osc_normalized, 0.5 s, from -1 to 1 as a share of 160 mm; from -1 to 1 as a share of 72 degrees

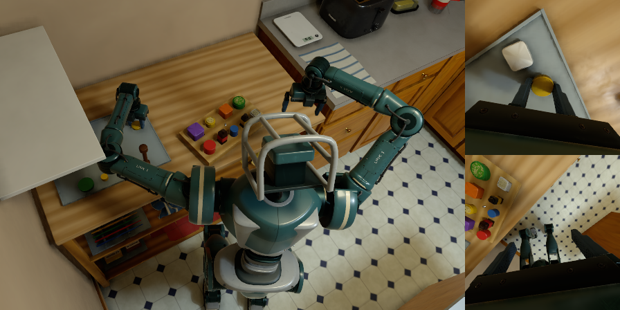R 386 -123 291, 1 0 -100, 0 -100 0, 110. L 476 501 23, 1 -1 -100, -21 -98 0, 42. Base. Camera -431 215 1299, 52 -8 -85, 0 -100 10

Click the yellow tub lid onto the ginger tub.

[0.000, 0.000, 0.000, 0.000, 0.000, 0.000, -1.00, 0.026, -0.434, 0.277, 0.000, 0.000, 0.000, 0.42, 0.000, 0.000, 0.000]
